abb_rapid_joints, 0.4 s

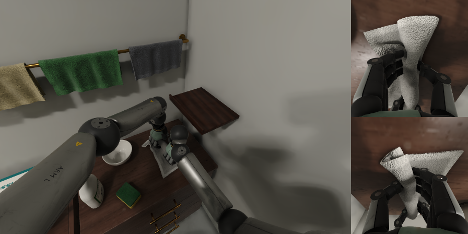R joints 18 -3 -27 92 31 -101 -122, 560 -63 28, 16 8 -98, -48 88 0, 15, tips 0 -16 144, 23 11 146, 0 17 147, -23 15 147. L joints 80 -10 -110 32 -67 4 -106, 673 5 28, 14 2 -99, 48 -88 5, 23, tips 0 22 144, 23 -19 147, 0 -19 146, -23 -17 146. Torso joints 773. Base. Head -8 42. Camera 138 -12 706, 73 -10 -67, -14 -99 0
T_ROB_R: MoveAbsJ [18.1,-2.9,-27.0,92.3,31.1,-100.9,-122.0], vmax, fine, tool0;
T_ROB_R: g_MoveTo 15.2;
T_ROB_R: Set_thumb [0.0,-16.4,144.3];
T_ROB_R: Set_index [23.0,11.4,146.0];
T_ROB_R: Set_middle [0.0,16.5,146.8];
T_ROB_R: Set_ring [-23.0,14.8,146.6];
T_ROB_L: MoveAbsJ [80.2,-9.6,-110.5,31.8,-66.6,3.7,-105.8], vmax, fine, tool0;
T_ROB_L: g_MoveTo 22.6;
T_ROB_L: Set_thumb [0.0,21.5,144.2];
T_ROB_L: Set_index [23.0,-19.2,146.5];
T_ROB_L: Set_middle [0.0,-18.8,146.5];
T_ROB_L: Set_ring [-23.0,-17.3,146.2];
Set_torso [772.7];
Set_base [0.0,0.0,0.0];
Set_head [-8.0,41.9];

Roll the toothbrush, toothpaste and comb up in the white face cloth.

T_ROB_R: MoveAbsJ [19.4,1.4,-33.4,96.2,31.9,-101.5,-116.6], vmax, fine, tool0;
T_ROB_R: g_MoveTo 0.5;
T_ROB_R: Set_thumb [0.0,-8.7,141.6];
T_ROB_R: Set_index [23.0,9.4,145.3];
T_ROB_R: Set_middle [0.0,10.2,145.1];
T_ROB_R: Set_ring [-23.0,10.2,145.4];
T_ROB_L: MoveAbsJ [82.2,-1.0,-105.7,47.0,-65.0,-2.0,-101.0], vmax, fine, tool0;
T_ROB_L: g_MoveTo 2.4;
T_ROB_L: Set_thumb [0.0,14.4,141.9];
T_ROB_L: Set_index [23.0,-14.3,145.0];
T_ROB_L: Set_middle [0.0,-14.0,145.0];
T_ROB_L: Set_ring [-23.0,-14.7,144.9];
